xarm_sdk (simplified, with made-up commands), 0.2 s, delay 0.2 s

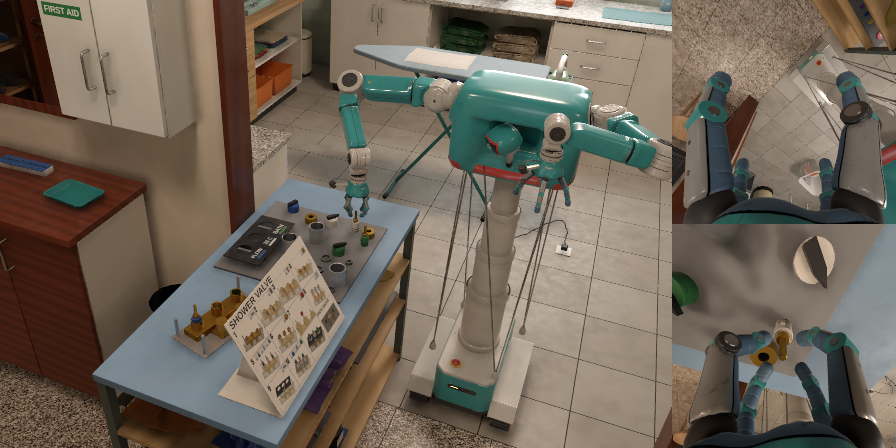R 256 -477 93, 1 -1 -100, -92 40 -1, 40, tips 0 -27 123, 26 0 123, 0 27 123, -26 0 123. L 396 140 391, 0 0 -100, 0 -100 0, 126, tips 0 73 123, 73 0 123, 0 -73 123, -73 0 123. Base. Camera 2109 223 1348, -77 -32 -55, -40 92 2
right.set_servo_cartesian([256.1, -476.6, 92.6, -179.6, -0.3, -113.4])
right.set_gripper_position(270)
right.move_thumb(0.0, -26.6, 123.0)
right.move_index(26.2, 0.0, 122.9)
right.move_middle(0.0, 26.7, 122.9)
right.move_ring(-26.5, 0.0, 122.8)
left.set_servo_cartesian([396.1, 140.2, 391.0, -179.9, 0.1, -0.1])
left.set_gripper_position(850)
left.move_thumb(0.0, 72.7, 123.1)
left.move_index(72.8, 0.0, 123.1)
left.move_middle(0.0, -72.8, 123.1)
left.move_ring(-72.8, 0.0, 123.1)
base.move(0.0, 0.0, 0.0)

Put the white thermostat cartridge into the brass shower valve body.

right.set_servo_cartesian([255.6, -476.5, 50.8, -179.6, -0.4, -112.5])
right.set_gripper_position(220)
right.move_thumb(0.0, -22.6, 123.0)
right.move_index(22.2, 0.0, 122.9)
right.move_middle(0.0, 22.7, 122.9)
right.move_ring(-23.0, 0.0, 122.8)
left.set_servo_cartesian([396.0, 140.0, 391.0, -179.9, 0.2, -0.1])
base.move(0.1, 0.0, 0.0)
